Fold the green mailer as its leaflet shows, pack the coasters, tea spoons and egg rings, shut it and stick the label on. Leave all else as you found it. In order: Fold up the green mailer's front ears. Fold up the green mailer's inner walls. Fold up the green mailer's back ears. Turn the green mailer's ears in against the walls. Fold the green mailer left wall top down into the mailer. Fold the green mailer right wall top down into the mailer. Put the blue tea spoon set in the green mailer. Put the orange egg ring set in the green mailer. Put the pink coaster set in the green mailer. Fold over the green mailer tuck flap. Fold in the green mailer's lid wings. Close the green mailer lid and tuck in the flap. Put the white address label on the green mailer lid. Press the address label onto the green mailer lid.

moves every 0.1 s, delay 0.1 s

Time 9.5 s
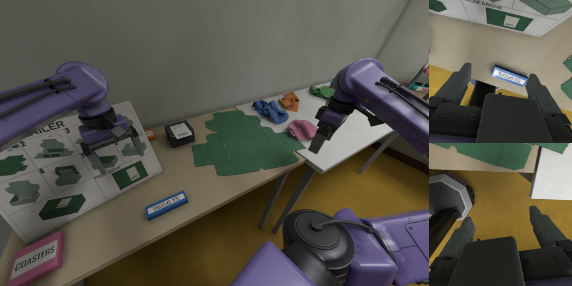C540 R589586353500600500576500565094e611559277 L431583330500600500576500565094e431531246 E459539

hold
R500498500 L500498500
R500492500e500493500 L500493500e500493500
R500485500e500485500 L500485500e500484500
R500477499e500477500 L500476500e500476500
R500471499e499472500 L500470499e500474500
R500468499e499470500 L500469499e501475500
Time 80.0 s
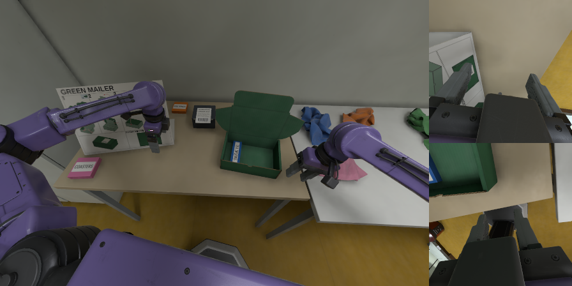C552 R569626314477597505595524480044e630577242 L443623350485599501495500400094e386567301 E513552

R503503503 L503502505 B545498451
L505502506 B551498446
B549498449
B539498459
L498498496 B524499474
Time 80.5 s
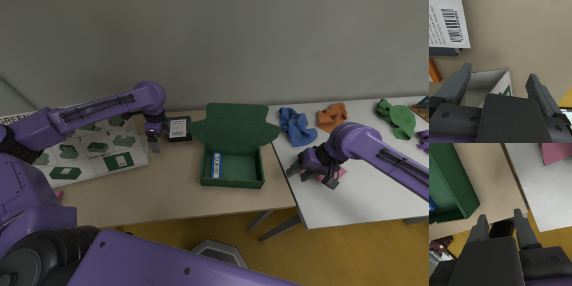C552 R569626312476597504595524480044e629577240 L443623349485599500495499400094e384567297 E513552

hold
R497497497 L496499496
L497499497
hold
hold
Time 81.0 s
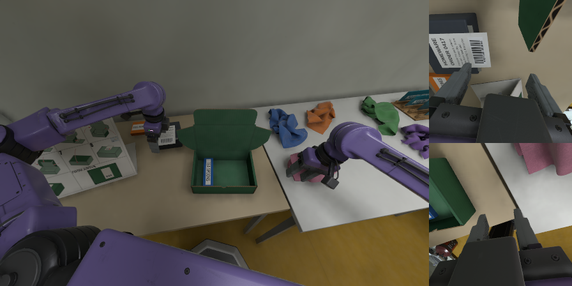C552 R569626313477597505595524480044e630577242 L443623350485599501495500400094e385567299 E513552

L492501511500499503500
L481501520500497506500
L469502532500495510500
L463504541499494512500
L460504546499493513500
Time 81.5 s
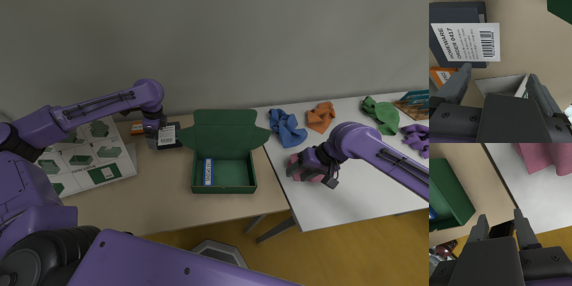C552 R569626313477597505595524480044e630577242 L435624358477597499499499400094e388566302 E513552

L459504547500493514500e521502520
L459504546500494514500e523504520
L458507545500494513500e526508522
L458513545500495512500
L460520543501495510500
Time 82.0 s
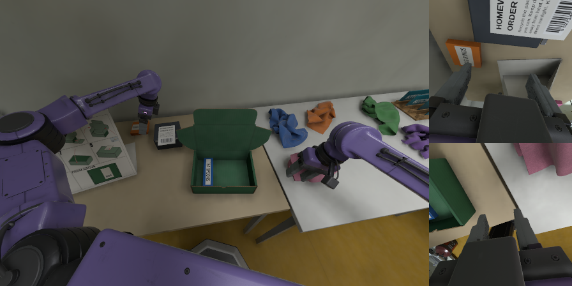C552 R569626313477597505595524480044e629577241 L418625377460591494509498400094e396567310 E513552

L463530538501497508500
L467537532
L473538524
L479533518
L488520511
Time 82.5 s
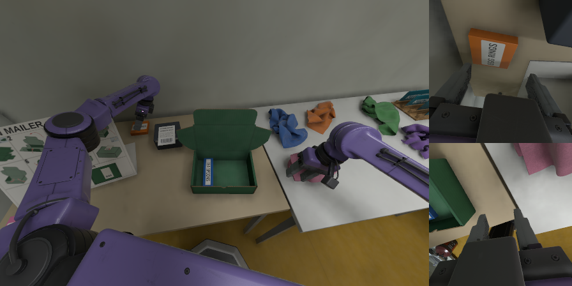C552 R569626313477597505595524480044e629577241 L402639394451587492515499401094e410575318 E513552

L495509505
hold
hold
L498503502
L496508503
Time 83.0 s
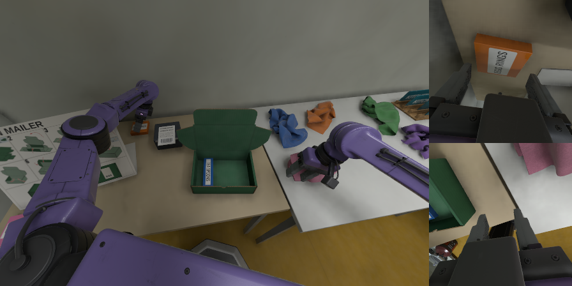C552 R569626313477597505595524480044e629577241 L399644397451587493514500401094e414579320 E513552

L496513503
L498515501
L500515500
L500513500
L500509500
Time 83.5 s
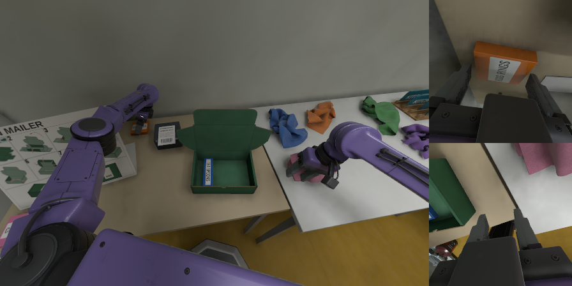C552 R569626313477597505595524480044e629577241 L398649397451587493514500401094e417582320 E513552

L500505500500500500486
L500502500
hold
L500502500
L500502500500500500495
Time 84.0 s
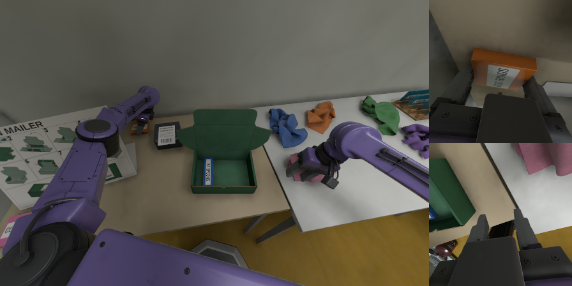C552 R569626313476597505595524480044e629577241 L397652397451587493514500401083e418583320 E513552

hold
hold
hold
L501488498
L503472497e481486495
L504453494
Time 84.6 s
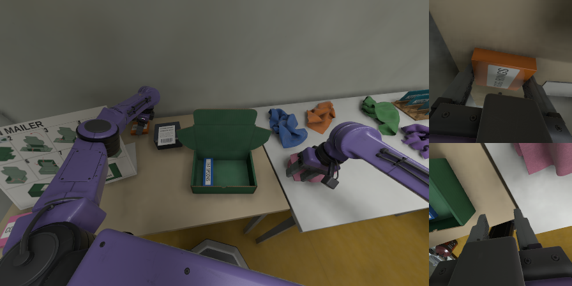C552 R569626313476597505595524480044e629577241 L398651397450586493514500401082e418583320 E513552

L507444489
L513444479500500498500
L521453469500500497500
L527469458500501495500e460481474
L531483450500501494500e462490473
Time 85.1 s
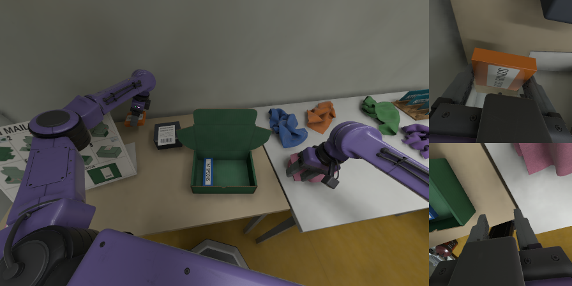C552 R569626313476597505595524480044e629577241 L402629390452588494514501401082e403570314 E513552

L533493446500502493500
L534497444500502492500
L535499444499502492500
L535499443499501492500
L532500443499501494500
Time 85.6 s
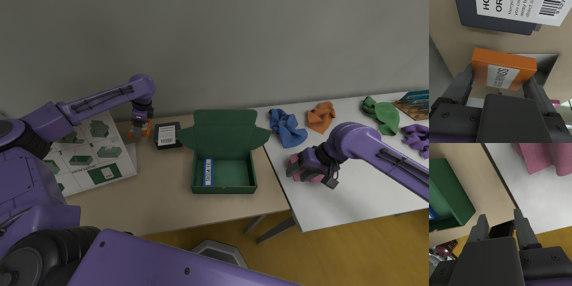C552 R569626313476597505595524480044e629577241 L417624367461592498510502401082e388567302 E513552

L529500441499501495500
L524501439499502497500e485504480
L522501438e487506482
L523501439499501500500
L529501444499501501500
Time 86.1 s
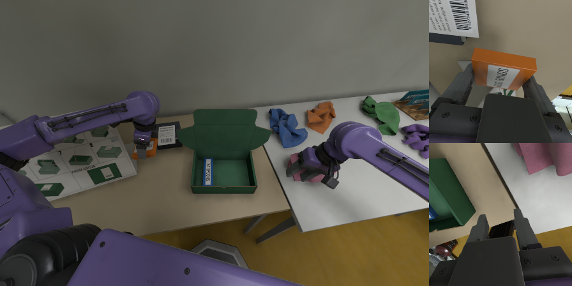C552 R569625313476597505595524480044e629577241 L431624337468595499507501400082e379567291 E513552

L540501457499502502500
L552501472498502503500
L561500489e547479549
L564500499499501502500e555482549
L565500504500502501500e561486544
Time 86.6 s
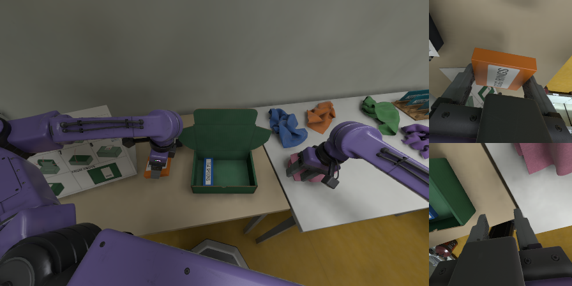C552 R569626313477597505595524480044e629577241 L452624322464593499505500400082e394560306 E513552

L565500505500502501500e565488538
L566500506e566491531
L566500506500501501500e566492524
L566500506500502501500e567496518
L566501506e567500513
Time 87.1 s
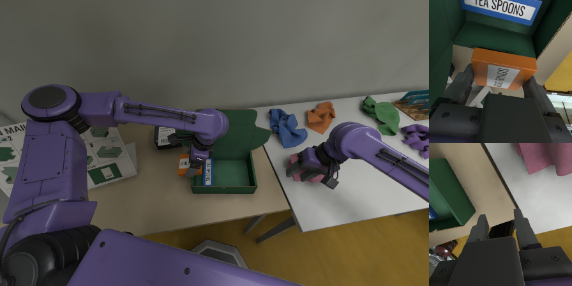C552 R569626313477597505595524480044e629577241 L478624325461592499503501400082e418556318 E513552

L565504506500502501500e566504508
L561511506e563510504
L545528505500501500500e548522503
L528546505e531533503
L511555504e516540504
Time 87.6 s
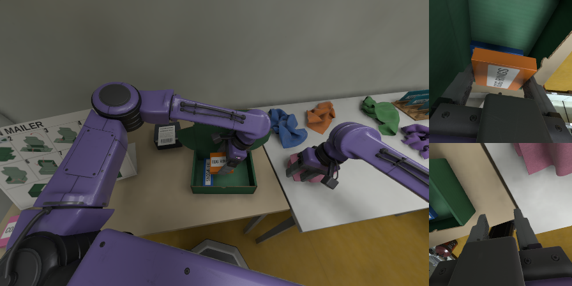C552 R569626313477597505595524480044e629577241 L506628327459591500500500400082e447559322 E513552

L503553503e508538503
L500543502
L501533500
L501519500
hold
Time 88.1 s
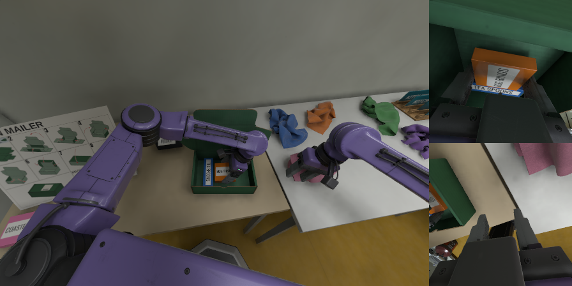C552 R569626313477597505595524480044e629577241 L509650329459591500500500400082e452574323 E513552

L499504500
hold
hold
L499502500500500500500
hold
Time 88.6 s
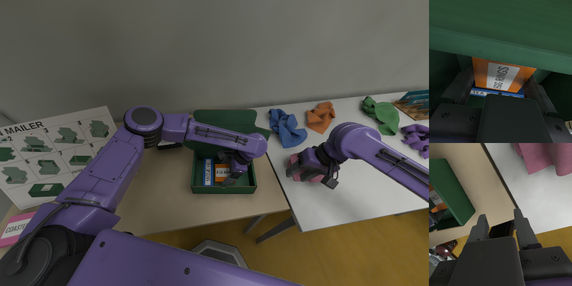C552 R569626313476597505595524480044e629577241 L509651329459591500500500400082e452575323 E513552

R499499500 L499502500
hold
hold
R499500501
hold
hold
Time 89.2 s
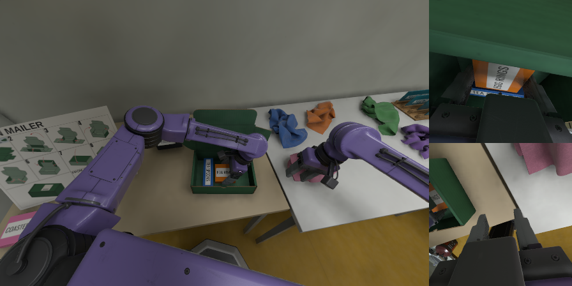C552 R569626313476597505595524480044e629577241 L509652329459591500500500400082e452574323 E513552

L499503500500500499512
L499501500
L500489499
L501471499e497482500
L502453498500500499500e494471499
